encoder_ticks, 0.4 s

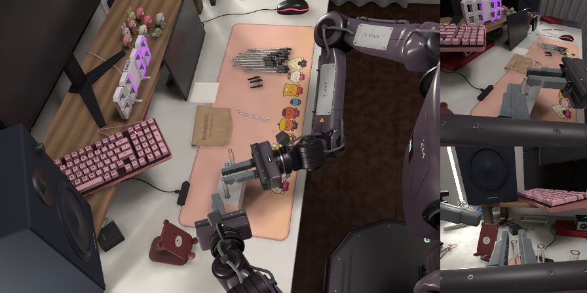R joints 70 34 -121 115 66 -41 45, 530 13 910, 90 43 0, 43 -90 1, 14. L joints 97 68 -115 114 -5 17 -103, 537 93 934, 41 -85 -34, -90 -43 0, 0. Torso joints 621. Base. Camera 309 517 1837, 23 -52 -82, -97 -22 -13
2846,2437,668,3358,2803,1585,2561,14,3147,2827,742,3343,1996,2243,882,0,621,0,0,2048

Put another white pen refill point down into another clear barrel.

2963,2529,659,3492,2582,1453,2508,14,3148,2828,742,3343,1994,2243,883,0,620,0,0,2048
